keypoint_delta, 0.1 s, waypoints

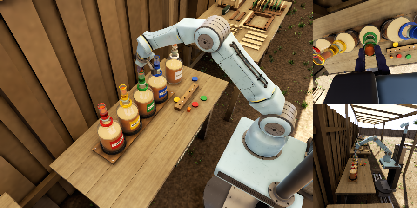R -108 698 885, -28 94 20, 58 0 81, 21. Base. Camera 1050, -2 74 67, 100 3 0

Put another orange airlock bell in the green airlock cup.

R501499500492500491504500508 B500500500
